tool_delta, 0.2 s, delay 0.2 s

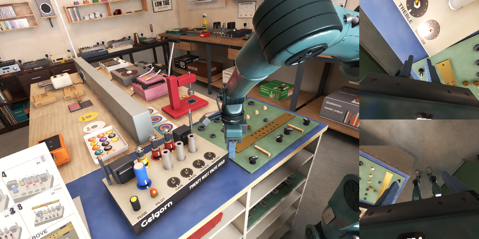R 721 219 822, 0 100 0, 98 0 -21, 110. L 120 451 513, -1 100 0, 12 0 99, 30. Base. Camera 542, -6 52 85, 99 12 0

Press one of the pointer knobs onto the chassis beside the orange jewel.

R500500499 L424523530499500468500 B500500500
